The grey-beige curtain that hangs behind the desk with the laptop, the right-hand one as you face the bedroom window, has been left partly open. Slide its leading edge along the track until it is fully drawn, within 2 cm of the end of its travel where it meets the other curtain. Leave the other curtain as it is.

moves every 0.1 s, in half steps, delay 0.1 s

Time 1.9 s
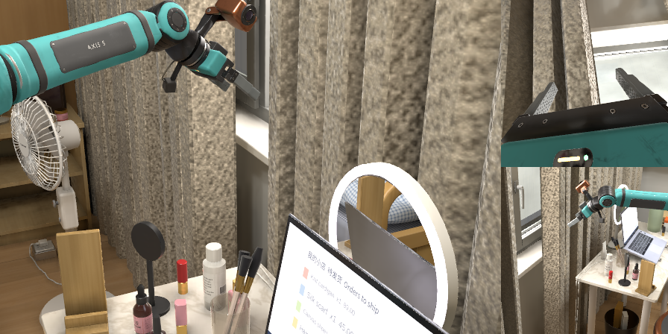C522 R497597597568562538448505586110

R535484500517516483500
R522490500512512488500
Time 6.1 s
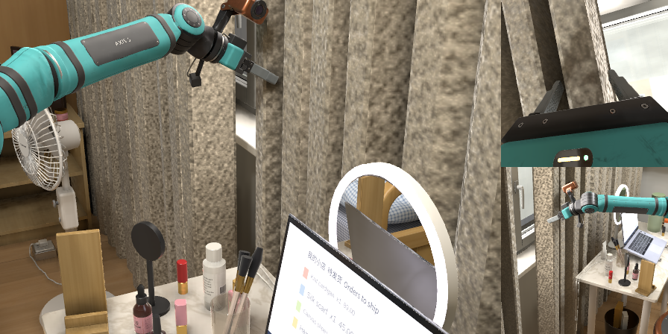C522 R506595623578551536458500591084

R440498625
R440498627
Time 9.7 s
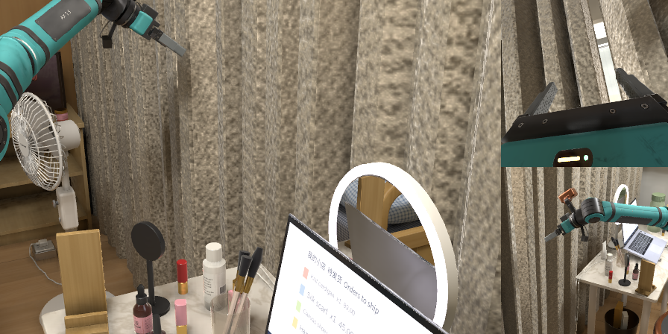C522 R453587656571563533457500590110

R504496497
hold
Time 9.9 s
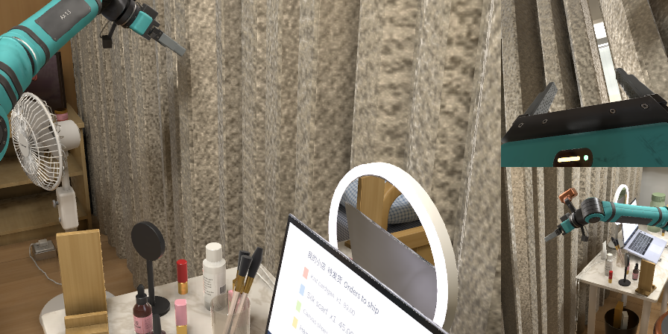C522 R453587656571563533457500590110

hold
hold
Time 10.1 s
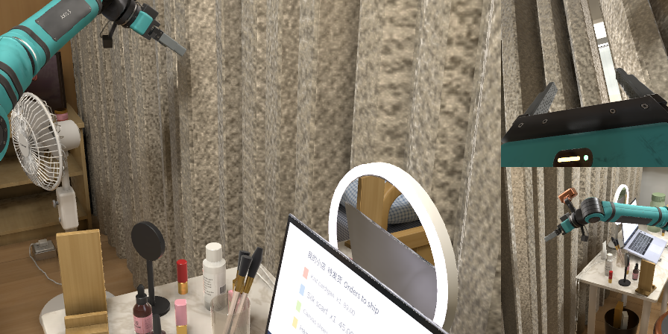C522 R453587656571563533457500590110

R499498496
hold
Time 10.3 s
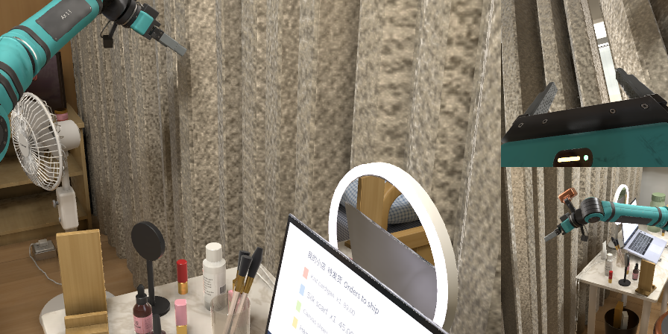C522 R453587656571563533457500590110

hold
hold
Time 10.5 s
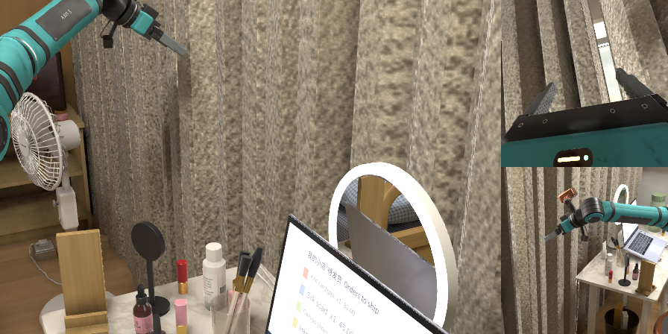C522 R453587656571563533457500590110

hold
hold
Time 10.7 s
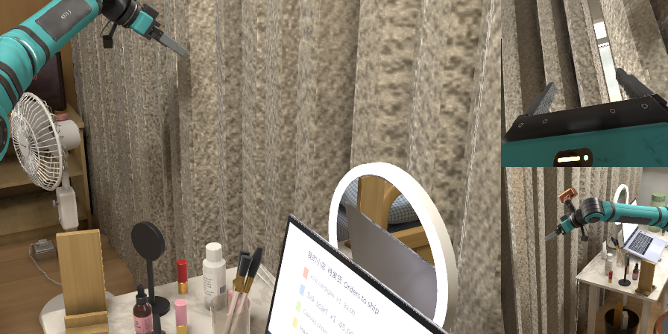C522 R453587656571563533457500590110

hold
hold
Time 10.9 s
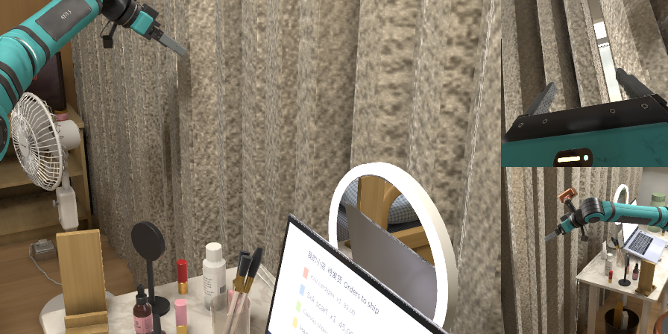C522 R453587656571563533457500590110

hold
hold
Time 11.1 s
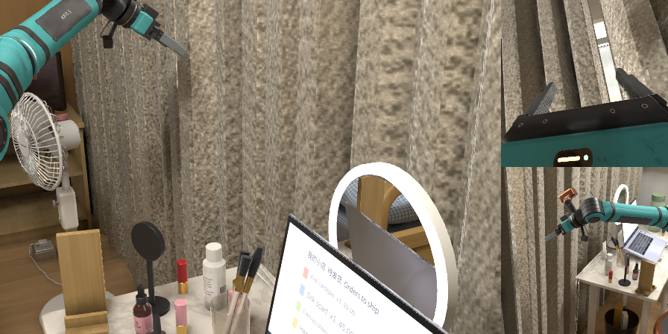C522 R453587656571563533457500590110

hold
hold
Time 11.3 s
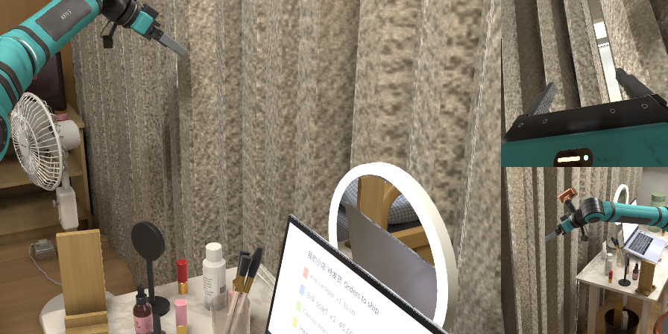C522 R453587656571563533457500590110

hold
hold
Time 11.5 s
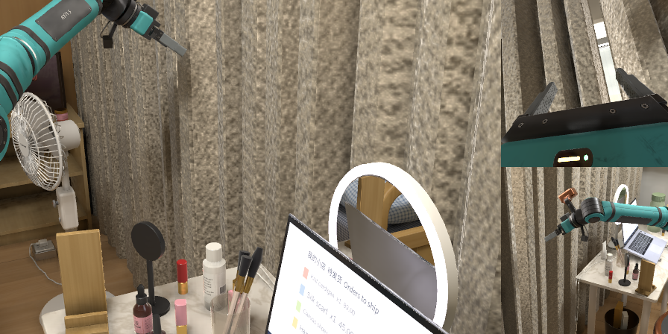C522 R453587656571563533457500590110

hold
hold
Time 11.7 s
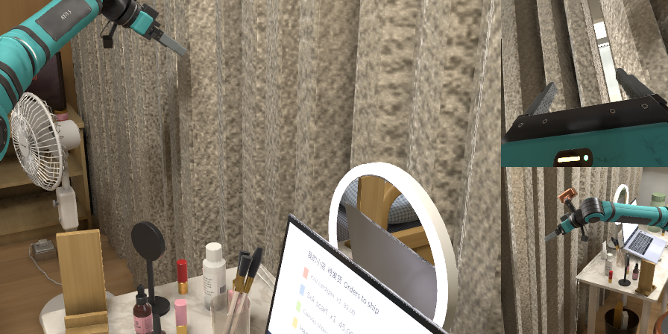C522 R453587656571563533457500590110

done
